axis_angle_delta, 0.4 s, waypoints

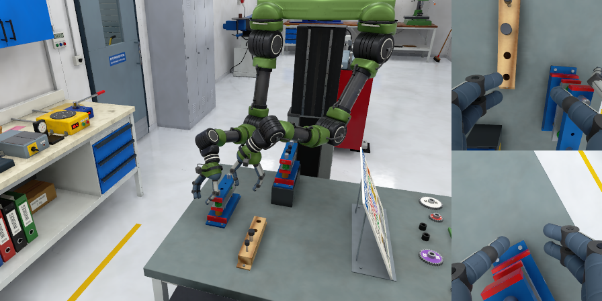R 557 -354 994, 37 -22 -90, -39 -92 6, 38, tips 0 -28 145, 12 27 147, -12 27 147. L 558 -175 1089, 12 -5 -99, 0 -100 5, 54, tips 0 36 146, 12 -35 146, -12 -35 146. Base. Camera 1632 106 1760, -85 -29 -43, -31 95 -1

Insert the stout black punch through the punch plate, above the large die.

right position: 6.3 16.8 0.4; rotation: 0.20 0.66 0.73 26.7; gripper: 3.8; thumb: 0.0 0.0 0.0; index: 0.0 0.0 0.0; middle: 0.0 0.0 0.0
left position: 11.7 13.1 3.8; rotation: -0.09 -0.96 -0.28 12.1; gripper: 5.5; thumb: 0.0 0.0 0.0; index: 0.0 0.0 0.0; middle: 0.0 0.0 0.0
base: 0.0 0.0 0.0
